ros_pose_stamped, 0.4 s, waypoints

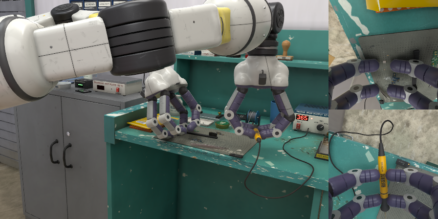R 895 -474 57, -1 -5 -100, -76 65 -2, 9, tips 29 -18 210, 29 17 210, -29 19 209, -29 -15 210. L 755 -278 17, 17 -40 -90, 92 38 0, 20, tips 29 26 210, 29 -20 210, -29 -21 210, -29 21 210. Camera 240 -1140 354, 45 86 -24, 89 -46 2
right_pose: {position: {x: 0.8946, y: -0.4741, z: 0.0567}, orientation: {x: 0.420, y: -0.907, z: 0.021, w: 0.016}}
right_gripper: {position: 0.0089}
right_thumb: {thumb_x: 0.0295, thumb_y: -0.0177, thumb_z: 0.2100}
right_index: {index_x: 0.0295, index_y: 0.0168, index_z: 0.2097}
right_middle: {middle_x: -0.0295, middle_y: 0.0192, middle_z: 0.2086}
right_ring: {ring_x: -0.0295, ring_y: -0.0152, ring_z: 0.2100}
left_pose: {position: {x: 0.7545, y: -0.2776, z: 0.0165}, orientation: {x: 0.541, y: 0.811, z: -0.125, w: 0.187}}
left_gripper: {position: 0.0204}
left_thumb: {thumb_x: 0.0295, thumb_y: 0.0255, thumb_z: 0.2101}
left_index: {index_x: 0.0295, index_y: -0.0205, index_z: 0.2102}
left_middle: {middle_x: -0.0295, middle_y: -0.0206, middle_z: 0.2103}
left_ring: {ring_x: -0.0295, ring_y: 0.0209, ring_z: 0.2103}

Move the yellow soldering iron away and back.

right_pose: {position: {x: 0.8981, y: -0.4743, z: 0.0371}, orientation: {x: 0.328, y: -0.945, z: 0.000, w: -0.001}}
right_gripper: {position: 0.0000}
right_thumb: {thumb_x: 0.0295, thumb_y: -0.0082, thumb_z: 0.2048}
right_index: {index_x: 0.0295, index_y: 0.0011, index_z: 0.2015}
right_middle: {middle_x: -0.0295, middle_y: 0.0040, middle_z: 0.2014}
right_ring: {ring_x: -0.0295, ring_y: 0.0004, ring_z: 0.2011}
left_pose: {position: {x: 0.7546, y: -0.2768, z: 0.0350}, orientation: {x: 0.541, y: 0.810, z: -0.125, w: 0.187}}
left_gripper: {position: 0.0122}
left_thumb: {thumb_x: 0.0295, thumb_y: 0.0208, thumb_z: 0.2089}
left_index: {index_x: 0.0295, index_y: -0.0165, index_z: 0.2082}
left_middle: {middle_x: -0.0295, middle_y: -0.0166, middle_z: 0.2083}
left_ring: {ring_x: -0.0295, ring_y: 0.0169, ring_z: 0.2083}
